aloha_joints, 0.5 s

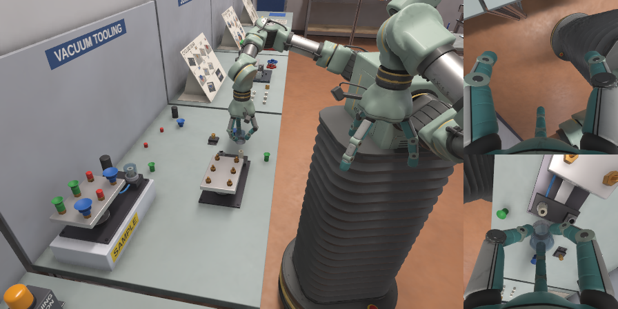R joints 108 28 -110 103 -104 90 -111, 484 -114 128, 0 -1 -100, 91 -42 0, 31, tips 0 -22 146, 22 12 146, -20 12 146. L joints 134 69 -85 127 -110 152 -84, 268 327 345, 0 0 -100, 0 -100 0, 142, tips 0 82 147, 71 -41 147, -71 -41 147. Torso joints 373. Base. Camera 611 817 700, -8 -81 -57, -100 10 1
[2.337, 1.197, -1.485, 2.215, -1.920, 2.649, -1.474, 1.00, 0.000, 0.082, 0.147, 0.071, -0.041, 0.147, -0.071, -0.041, 0.147, 1.881, 0.480, -1.924, 1.796, -1.809, 1.572, -1.939, 0.22, 0.000, -0.022, 0.146, 0.022, 0.012, 0.146, -0.020, 0.012, 0.146, 0.373, 0.000, 0.000, 0.000]

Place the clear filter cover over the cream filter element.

[2.336, 1.197, -1.484, 2.215, -1.919, 2.648, -1.473, 1.00, 0.000, 0.082, 0.147, 0.071, -0.041, 0.147, -0.071, -0.041, 0.147, 1.861, 0.421, -1.918, 1.771, -1.803, 1.549, -2.045, 0.11, 0.000, -0.011, 0.141, 0.007, 0.004, 0.138, -0.005, 0.003, 0.138, 0.373, 0.000, 0.000, 0.000]
